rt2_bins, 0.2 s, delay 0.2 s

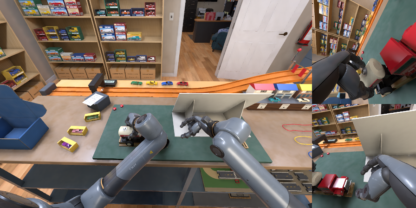R 523 12 143, -15 65 -74, 99 9 -12, 25, tips 17 18 124, 26 75 125, 6 44 75, -13 40 66. L 478 264 112, -13 52 -85, -92 -39 -10, 35, tips 17 -10 124, 26 -77 125, 6 -45 63, -14 -43 56. Base. Camera 131 25 617, 73 23 -65, 29 -96 0

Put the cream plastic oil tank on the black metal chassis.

0 128 128 128 128 128 128 190 128 128 128 128 128 128 128 128 128 128 128 128 128 127 128 128 128 128 204 128 128 128 128 128 128 128 128 128 128 128 128 128 128 128
